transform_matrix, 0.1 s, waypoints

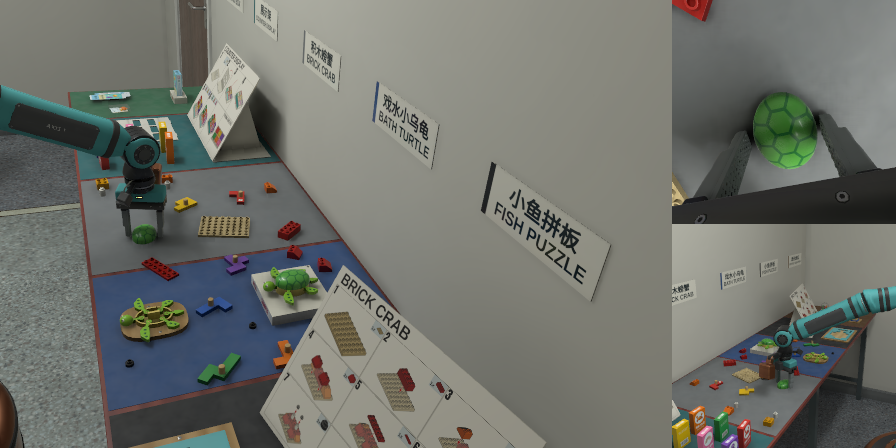R 661 44 16, 0 0 -100, -89 46 0, 67. Camera 309 -1294 826, 49 71 -50, 84 -53 8
matrix: -0.464 -0.886 -0.002 0.661 -0.886 0.464 -0.001 0.044 0.001 0.001 -1.000 0.016; gripper: 0.067

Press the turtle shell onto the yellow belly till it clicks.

matrix: -0.464 -0.886 -0.001 0.660 -0.886 0.464 -0.001 0.044 0.001 0.000 -1.000 0.016; gripper: 0.045
